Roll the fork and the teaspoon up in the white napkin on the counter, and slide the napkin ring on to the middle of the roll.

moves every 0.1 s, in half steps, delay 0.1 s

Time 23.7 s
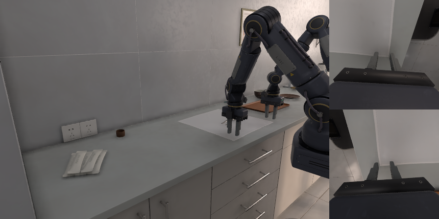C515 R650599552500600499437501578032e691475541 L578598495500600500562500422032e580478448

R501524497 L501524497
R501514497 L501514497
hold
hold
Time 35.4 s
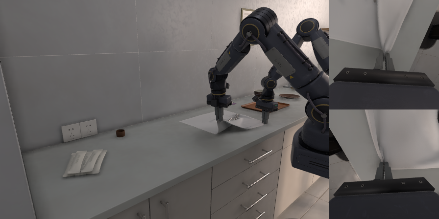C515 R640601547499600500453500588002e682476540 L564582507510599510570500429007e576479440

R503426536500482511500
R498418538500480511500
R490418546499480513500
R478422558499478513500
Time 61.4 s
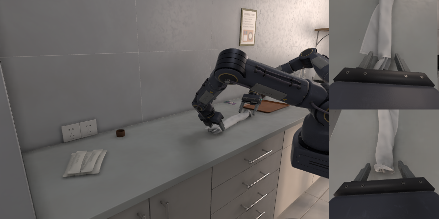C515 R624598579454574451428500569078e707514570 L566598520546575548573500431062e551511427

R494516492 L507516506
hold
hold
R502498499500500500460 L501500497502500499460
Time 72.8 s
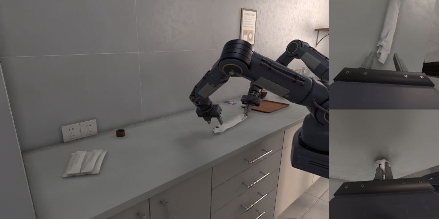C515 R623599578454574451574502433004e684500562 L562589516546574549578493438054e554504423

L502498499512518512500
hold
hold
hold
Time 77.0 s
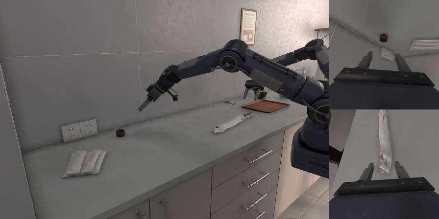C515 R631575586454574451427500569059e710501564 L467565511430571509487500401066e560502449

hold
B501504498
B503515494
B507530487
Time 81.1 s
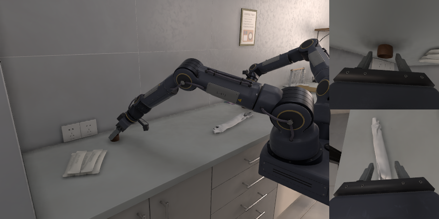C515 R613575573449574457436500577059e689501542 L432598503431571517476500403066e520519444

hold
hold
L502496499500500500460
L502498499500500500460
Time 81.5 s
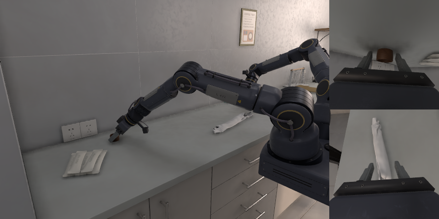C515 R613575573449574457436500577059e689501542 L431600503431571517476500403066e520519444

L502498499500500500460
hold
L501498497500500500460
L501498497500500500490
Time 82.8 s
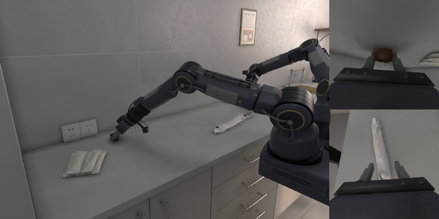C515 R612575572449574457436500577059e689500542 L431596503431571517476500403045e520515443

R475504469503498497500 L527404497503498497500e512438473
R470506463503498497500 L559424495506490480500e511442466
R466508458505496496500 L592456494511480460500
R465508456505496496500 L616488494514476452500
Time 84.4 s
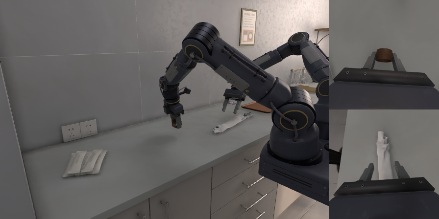C515 R584583539462584462429500571059e668492538 L517585501520593532549519415045e526491417

R467508460 L623506500513476450500
R470506463504498498500 L621504500514476452500
R479504472503498497500 L607504500512478458500
R485502481 L581502499509484467500
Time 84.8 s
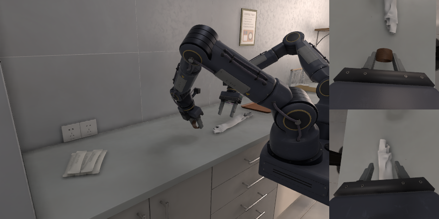C515 R577584531464586463428500570059e662492537 L542586502542578546567507426045e522495411

R490502487 L552500499506490480500
R497500493 L524500500502494490500
L511500500
hold
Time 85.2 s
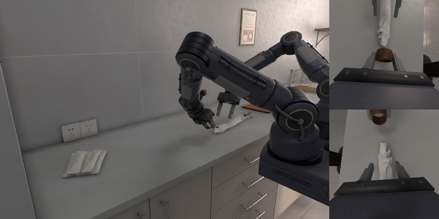C515 R575585529466587464428501569059e660492537 L551586502549571551573500431045e521498409

hold
hold
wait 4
R487514486502500499507 L503504501
R473528475 L502510505
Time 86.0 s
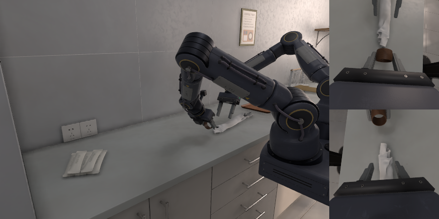C515 R575585529465587464428500569059e659492537 L551587502549571551573500431045e520498409

R470536472 L504516509
R480538480 L505518511
R491538489 L507518510
R497538493 L504518509
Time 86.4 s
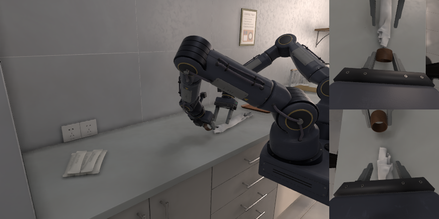C515 R569593524466587464428500569066e652496538 L552590504549571551573500431045e519501412

R498536495 L503514507
R498534496 L502510505
R501520497
R502506499
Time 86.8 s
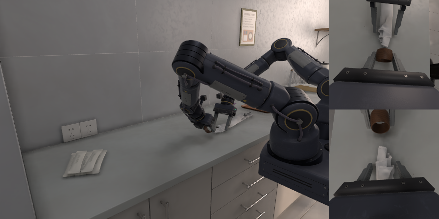C515 R568600523466587464428500569066e650500539 L552593506549571551573500431045e518503414

hold
R502498499500500500460
R502500499500500500460 L502498499502502499500
R502500499500500500460
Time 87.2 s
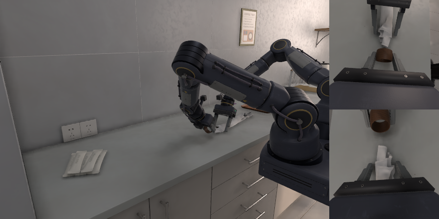C515 R568601523466587464428500569066e650500539 L552593506549570551572500431045e518504414

hold
hold
R502498499501500502460
R502498499501500502490
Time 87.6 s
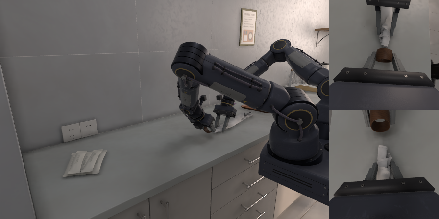C515 R568601523466587464428500569026e650500540 L552593506549570551572500431045e518504413

R502498499500500500490
R502498499500500500490
R502498499500500500490
hold
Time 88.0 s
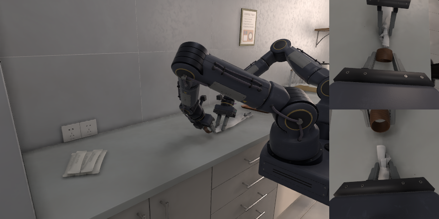C515 R569601523466587464428500569028e650500540 L552593506549570551572500431045e518504413

hold
R502498499500500500492
R502500499500500500492
hold
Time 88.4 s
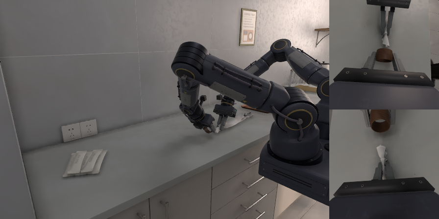C515 R569601523466587464428500569009e650500540 L552593506549570551572500431045e518504413

hold
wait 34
R502496499 L503500501
R501486497 L506500504
R501474497 L510500507
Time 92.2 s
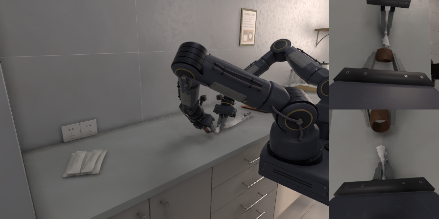C515 R569600523466587464428500569008e650500539 L552593506549570551572500431045e518504414

R501468497 L512502508
R500468500 L512502508
R499478498 L507500506
hold
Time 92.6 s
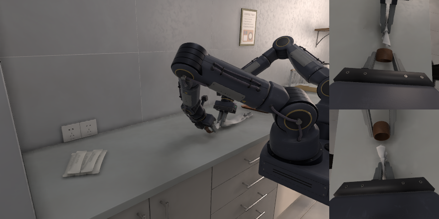C515 R568594523466587464428500569008e651496538 L554594508549570551572500431045e518505416

hold
hold
L513500505
L525500513
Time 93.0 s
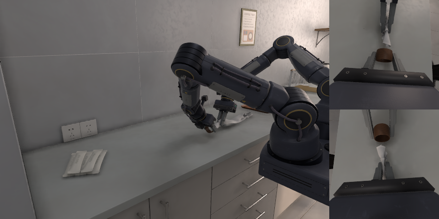C515 R568594523466587464428500569008e651496538 L555594508549570551572500431045e518505417

L527500516
L520500515
L518498516
L517498519
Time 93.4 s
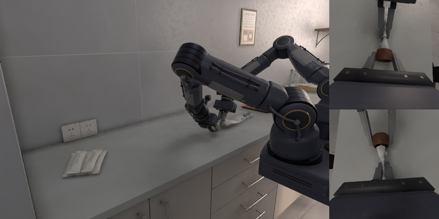C515 R568594523466587464428500569008e651496538 L559594512549570551572500431045e518505421

L517498519
L516496517
L516496517
L516496517
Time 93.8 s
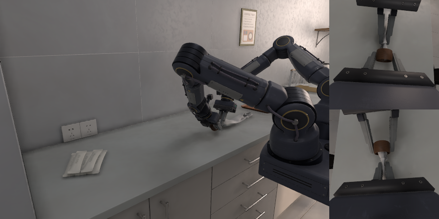C515 R568594523466587464428500569008e651496538 L563594516549570551572500431045e519504425

L516496517
R502500499 L514498516
R502508499 L509506511
R502516499 L504514505
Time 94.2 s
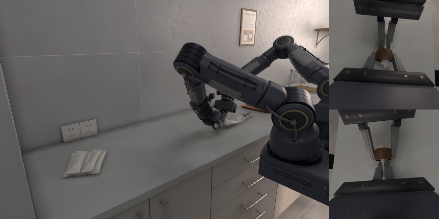C515 R568595523466587464428500569008e651497538 L565594519549570551572500431045e520505429

R502520499 L502520499
R502520499 L501520497
R502512499 L501512497
R502504499
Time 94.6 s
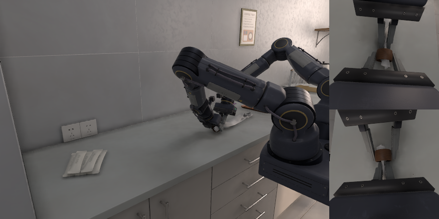C515 R568599523466587464428500569008e650499539 L565598519550570551572500431045e519508430

L502498499
hold
hold
hold
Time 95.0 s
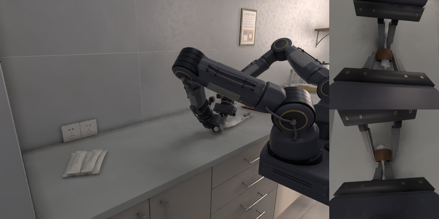C515 R568599523466587464428500569008e650499539 L565598519549570551572500431045e519508430

hold
hold
hold
hold
R502498499500500500540
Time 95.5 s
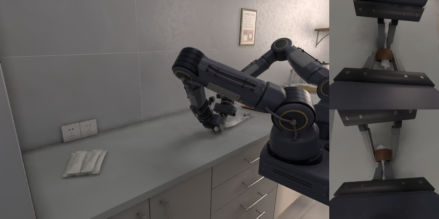C515 R568599523466587464428500569008e650499539 L565598519549570551572500431045e519508430

R502498499500500500540
R502498499500500500540
R502498499500500500540
R502498499500500500540
R502500499500500500533
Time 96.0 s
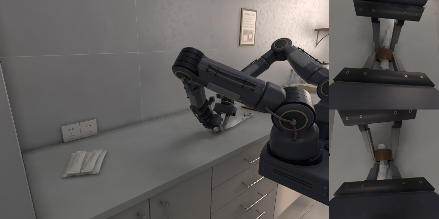C515 R569599523466587464428500569047e650499539 L565598519549570551572500431045e519508430

hold
hold
R502498499
R514502511
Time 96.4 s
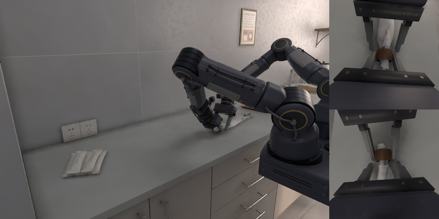C515 R569599523466587464428500569066e650499539 L565598519549570551572500431045e519508430

R529504524
R536508532
R533506529
R522504519
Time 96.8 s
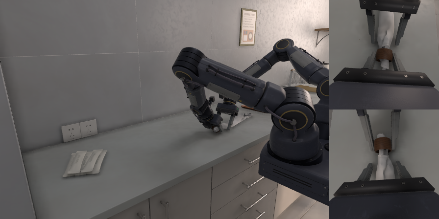C515 R575600529466587464428500569066e655500541 L565598519549570551572500431045e519508430

hold
hold
R499498498500500500460
R502498499500500500460
R502500499501500502460
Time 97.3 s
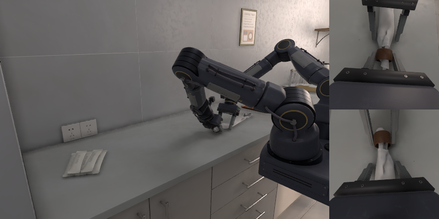C515 R575600530466587464428500569066e656501542 L565598519549570551572500431045e519508430

hold
R501498497500500500460
R501498497500500500490
R502498499500500500490
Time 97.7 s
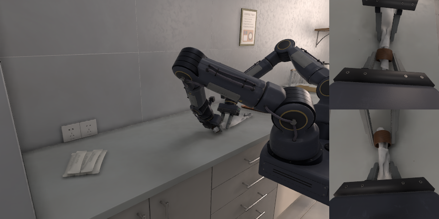C515 R576600530466587464428500569026e656500542 L565598519549570551572500431045e519508430

R502498499500500500490
R500498500500500500490
R500500500500500500493
R502500499500500500495
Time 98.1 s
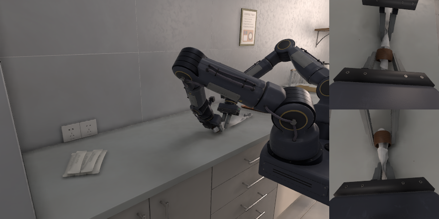C515 R576600530465587464428500569006e656501542 L565598519549570551572500431045e519508430

hold
hold
hold
R501500497500500500490
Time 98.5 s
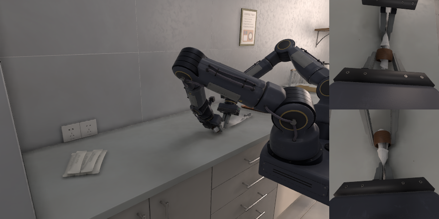C515 R576600530465587464428500569005e657501542 L565598519549570551572500431045e519508430

hold
hold
hold
hold
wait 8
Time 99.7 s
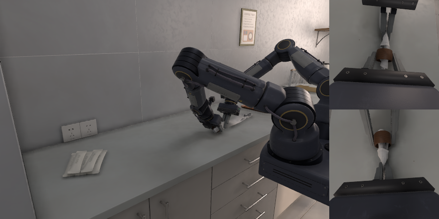C515 R576600530466587464428500569005e657500542 L565598519549570551572500431045e519508430

hold
hold
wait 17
L508496503
L512496508
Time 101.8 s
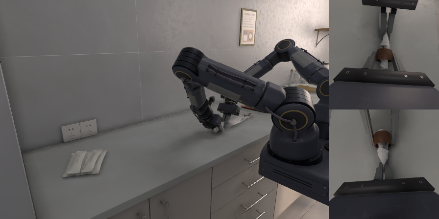C515 R576600530466587464428500569005e657500542 L565598519549570551572500431045e519508431

L515494509
L513494509
L513494509
L514498511
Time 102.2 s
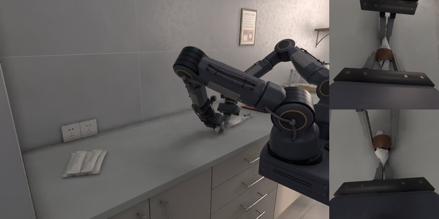C515 R576600530466587464428500569005e657500542 L568597521549570551572500431045e520507433

L515500513
L515502515
L516502517
L516502517
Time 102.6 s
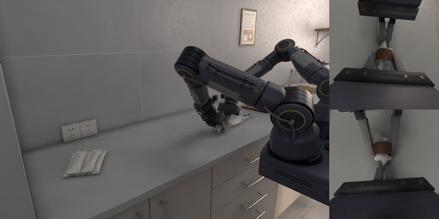C515 R576600530466587464428500569005e657500542 L571598524549570551572500431045e522507437

L513502509
L510500502500500500500
hold
hold
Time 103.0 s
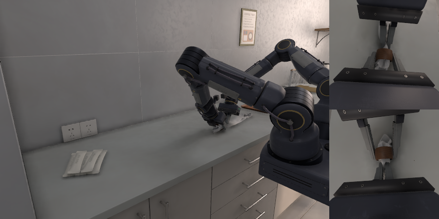C515 R576600530466587464428500569005e657500542 L572598526548571552573501431045e522507439

hold
hold
hold
hold
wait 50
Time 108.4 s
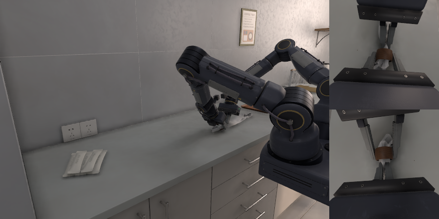C515 R576600530466587464428500569005e657500542 L572598526548571551573501431045e522507439

hold
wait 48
R497498497 L502498495494502505500
R497494497 L498498490486502513500
R499492498 L494496487481500517500
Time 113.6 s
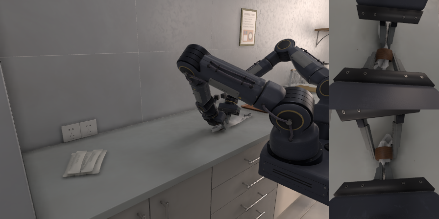C515 R576600530466587464428501569005e657500541 L572598526546575548572500431045e526502441

R500490500 L492496486481500517500
R500490500 L492496486481500517500
R500492500 L490496487483500516500
R502492499 L491496489483500516500
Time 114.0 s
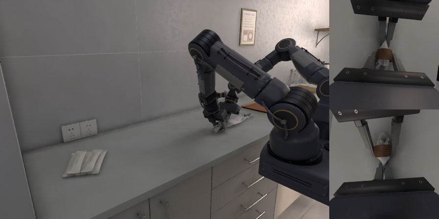C515 R576599530466587464428500569005e657500541 L570597523536585538572500431045e536492447

R501492497 L489496490482500519500
R501492497 L491496489482500519500
R501492497 L491494489483500516500
hold
